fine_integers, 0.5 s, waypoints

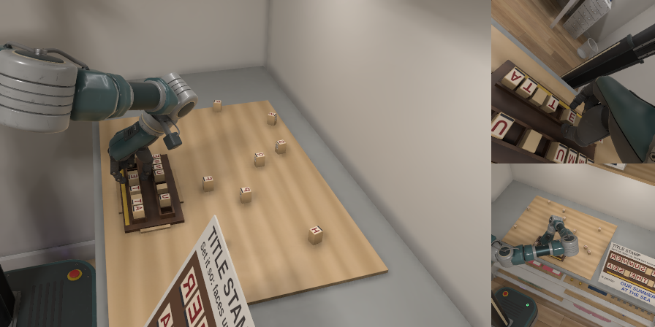R 374 -210 46, 0 17 -99, -100 2 0, 17, tips 15 24 124, 15 68 126, 7 44 66, -10 42 59, -22 41 53. Base. Camera 390 -1030 643, 23 78 -58, 96 -27 1
37384,-20994,4588,-21126,21519,1848,1667,1491,2423,12428,1500,6773,12554,694,4406,6607,-1007,4187,5852,-2181,4135,5262,0,0,0

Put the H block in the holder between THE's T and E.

37809,-21335,7467,-20640,21948,1832,2055,1491,2223,12428,1500,7173,12554,623,4430,7081,-1000,3996,6526,-2130,3963,5921,-3,-14,1
